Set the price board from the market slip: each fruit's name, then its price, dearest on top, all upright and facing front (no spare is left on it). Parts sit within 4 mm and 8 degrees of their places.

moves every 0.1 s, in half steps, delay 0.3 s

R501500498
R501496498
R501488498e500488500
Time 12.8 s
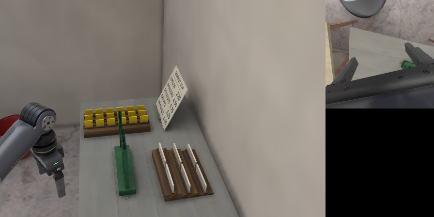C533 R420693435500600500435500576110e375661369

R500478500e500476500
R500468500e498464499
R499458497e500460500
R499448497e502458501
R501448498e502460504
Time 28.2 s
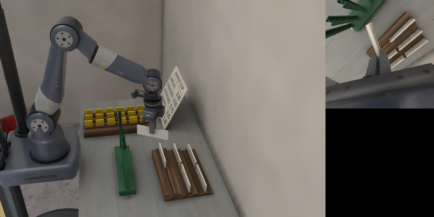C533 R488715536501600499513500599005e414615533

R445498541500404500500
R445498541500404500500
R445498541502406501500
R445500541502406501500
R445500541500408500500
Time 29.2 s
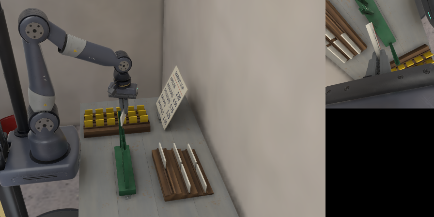C533 R457712559501600500400501491005e390611533

hold
hold
R500498500500500500500
R500500500
R500510500
R500520500499500502500
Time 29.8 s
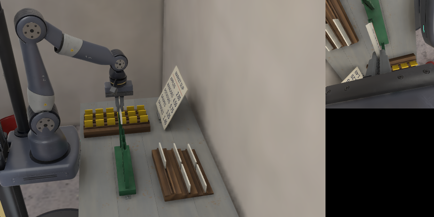C533 R456712561500600500402500482005e389611533

R500524500
R498526499
R498530499
R498540499
R498556499
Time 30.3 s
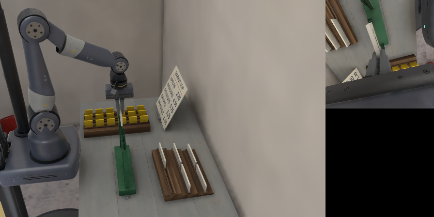C533 R456718561500600499402500482005e392611534

R498572499
R498582499
R498580499
R497558498
R498530499500500500517
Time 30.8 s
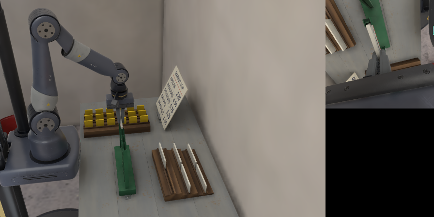C533 R456734561500600500402500482005e404613539

hold
hold
R499498497
hold
hold
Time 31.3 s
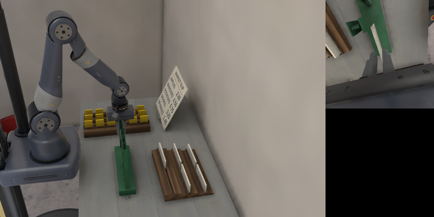C533 R456742561500600500402500482022e411615542

hold
hold
hold
R501500498
hold
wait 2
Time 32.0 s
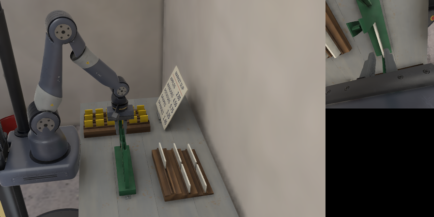C533 R456742561500600500402500482022e411615542

R500490500
R498474499
R498446499
R500418500
R500406504500502500500
R497412512499508502500
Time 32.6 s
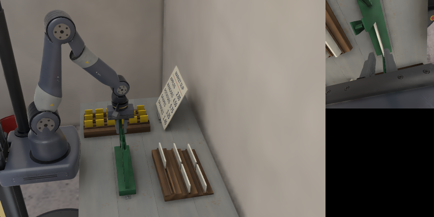C533 R456739561500600500402500482022e406613540

R493440543499522502500
R490466574500536500500
R488488598500546500500
R486498608500552500500
R484508615503556499500
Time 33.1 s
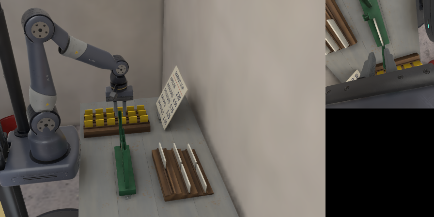C533 R455718567500600499400500494022e394611537

R484518615503556499500
R484540612502554501500
R484564607502552501500
R485580606501552498500
R486584601501550498500
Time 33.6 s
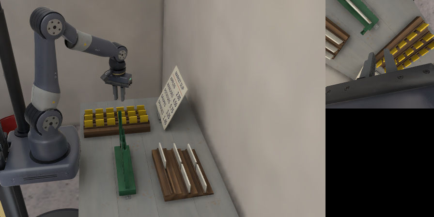C533 R451720597500600499409500541022e403614550

R487584599503548499500
R486584597503548499500
R486586597503550499500
R487586599503550499500
R489582596503548499500
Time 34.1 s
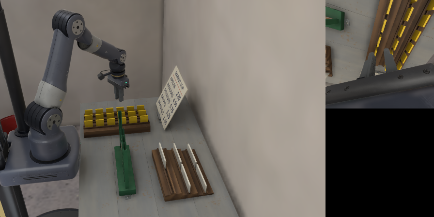C533 R447741625500600499438501578022e413627576

R487580591503544499500
R491558565503532499500
R494534536502518501500
R498514515502508501500
hold
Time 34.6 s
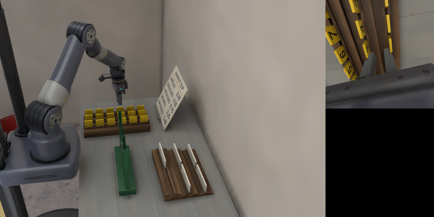C533 R444763652501600500478500598022e416647597

hold
hold
R501514498
R503530499
R503538499
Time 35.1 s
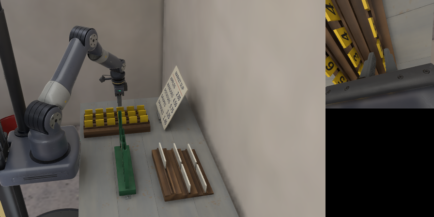C533 R443765654500600500482500598022e417649599

R499538497
R499528497
R499516497
R499506497
hold
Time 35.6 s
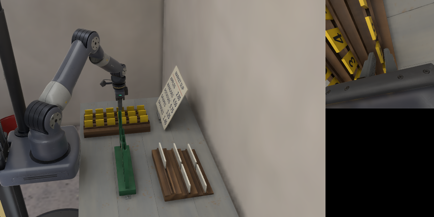C533 R444774654500600500482500598022e418654602

hold
R499498497500502500478
hold
hold
hold
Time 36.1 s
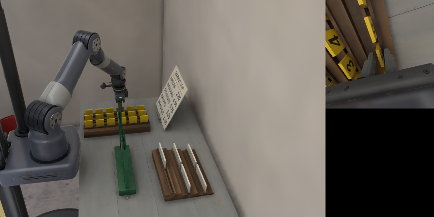C533 R444775654500600500482500598016e418655602

hold
hold
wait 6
R499488497
R499472497
R499442495501498498500
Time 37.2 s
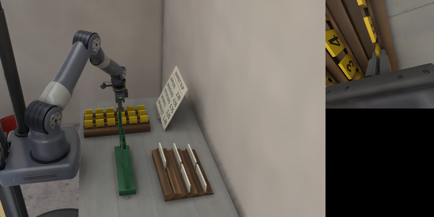C533 R444775654500600500482500598005e418655602

R500416488500496500500
R505400465500486500500
R508400437498476499500
R511400416498468499500
R513406405500464500500
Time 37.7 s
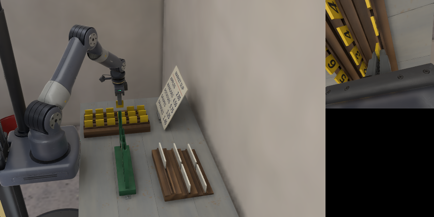C533 R445756649501600501475499597005e416643594

R514410403499462502500
R512412402497462501500
R512410402498462499500
R515412402498462499500
R515416397499460502500
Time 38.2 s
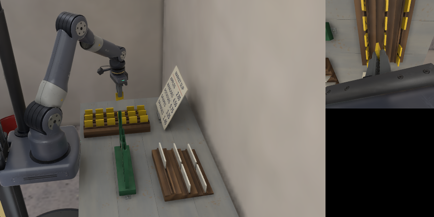C533 R448733626501600501447500585005e410623570

R515428394499460502500
R515452390498458499500
R518476385498456499500
R518492385498456499500
R518498382498454499500
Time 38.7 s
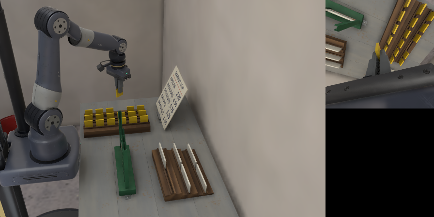C533 R451714598501600501419500559005e400613546

R517500384498454499500
R518500385498456499500
R519500380497454501500
R519500380497454501500
R518500389498458499500
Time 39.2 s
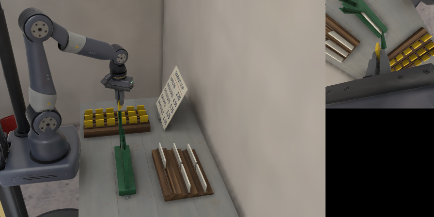C533 R456713568501600501402501521005e391611534

R517500398498462499500
R511500427498472499500
R507502457498484499500
R504500481498492499500
R501500494
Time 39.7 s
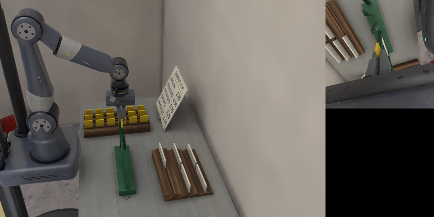C533 R459713540501600501401501485005e387611532

hold
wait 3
R502500501
hold
hold
R501500498
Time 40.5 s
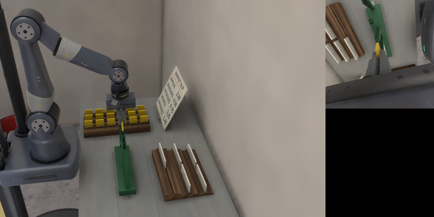C533 R460713538501600500402501482005e388611532

hold
R500502500
R498510499
R498520499
R498524499
R500526500
R500532500
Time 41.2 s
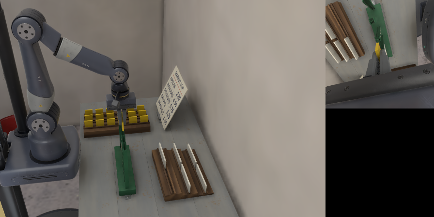C533 R460715538501600500402501482005e389611532

R500540500
R501554498
R499570497
R498580499
R498578499
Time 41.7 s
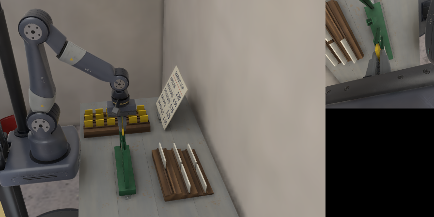C533 R460724539501600500402501482005e397611533

R500556500500500500500
R500528500500500500517
hold
R498502499
hold
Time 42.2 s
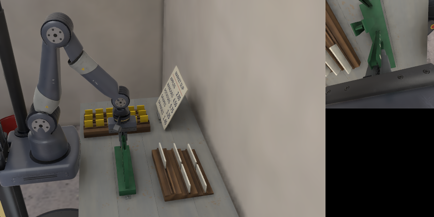C533 R460743539501600500402501482010e412615534

hold
hold
hold
hold
hold
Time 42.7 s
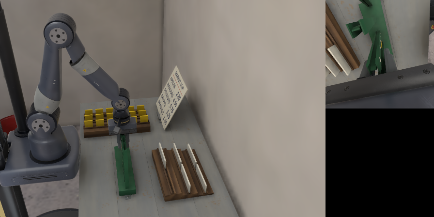C533 R460743539501600500402501482022e413615534

hold
hold
hold
R499496497
R499488497
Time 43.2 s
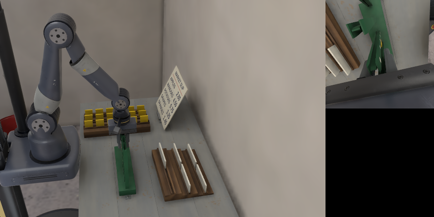C533 R460743539501600500402501482022e413615534

R500476500
R500446500
R500418500
R498408503500502500500
R494412513500508500500
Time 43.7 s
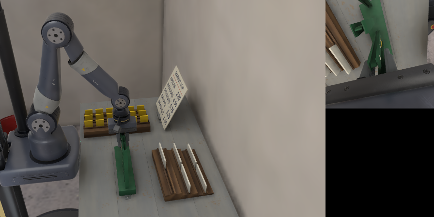C533 R460739538501600500402501482022e406613534

R486438543502522501500
R477466573502534501500
R473488596499546502500
R469496605500552500500
R467500609502552501500
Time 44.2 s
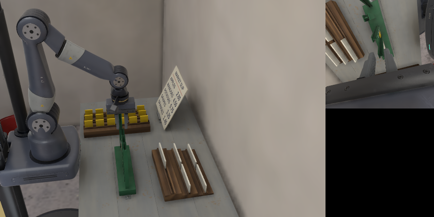C533 R458718545501600500400501493022e390611532

R466504610502554501500
R466512610502554501500
R467520613503554499500
R467544609503554499500
R467568604502552501500
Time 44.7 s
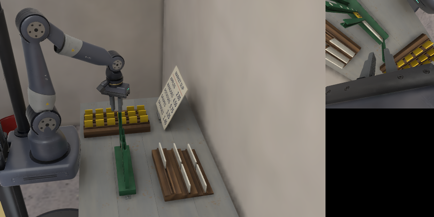C533 R450718574501600499408501540022e392611537

R469580598502548501500
R469586598502548501500
R471588590503548499500
R475592581503550499500
R484590553503550499500
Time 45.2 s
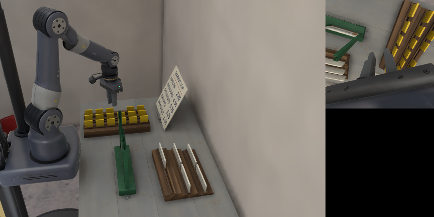C533 R440735605501600499441501580022e404616558

R492586525502548501500
R497562505502534501500
R500534500503518499500
R499512497503508499500
R499502497
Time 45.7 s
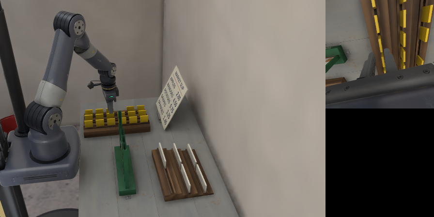C533 R436757618500600500479500598022e412628578

R501500498500500500500
R500500500
hold
hold
R499498497
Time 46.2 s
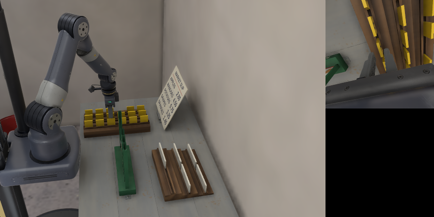C533 R437759618501600500482500598022e413629579

hold
R498498496
hold
R499498497
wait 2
R501514498
R500530500
R500538500
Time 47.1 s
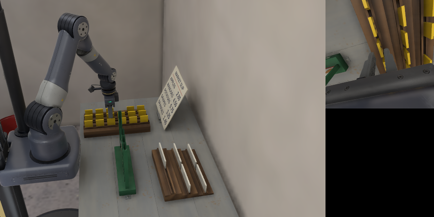C533 R436758617501600500482500598022e413629578

R499536497
R499528497
R499516497
R499508497
hold
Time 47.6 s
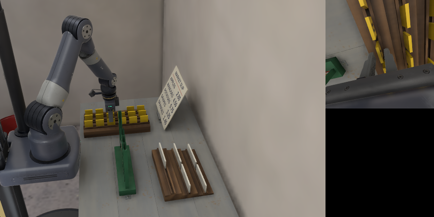C533 R436767618500600500482500598022e416634584

hold
R500498500500500500478
hold
R499498497
hold
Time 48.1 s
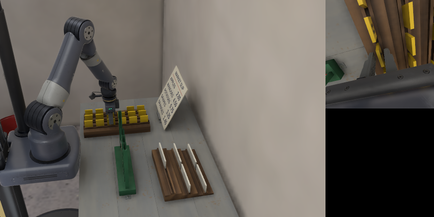C533 R436768618501600500482500598018e416635585

hold
hold
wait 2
R499488497
R499474497
R500444496500498500500
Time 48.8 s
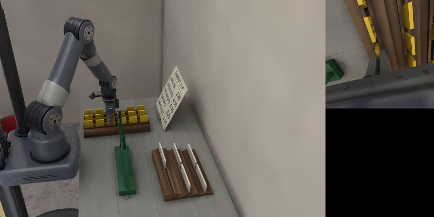C533 R436768617500600500482500598005e416634585

R502416489500494500500
R509400466500482500500
R518400439500468500500
R524402418500458500500
R524408410500452500500
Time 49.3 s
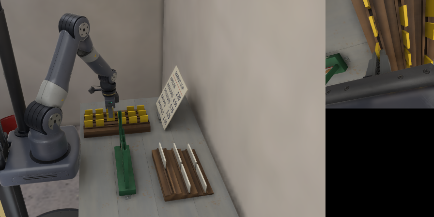C533 R437752614501600500476500597005e411624572

R526412406498448499500
R527412404498448499500
R528414403497448501500
R529418398497446501500
R531442395498444499500
